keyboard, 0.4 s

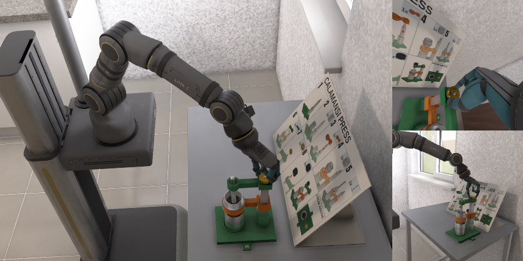R 109 857 669, 0 100 0, 75 0 -66, 15, tips 11 21 104, 13 58 105, 6 38 53. Base. Camera 1896, -5 71 70, 100 8 0

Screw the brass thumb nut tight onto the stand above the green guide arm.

> e18 x15 thumb 1 -1 0
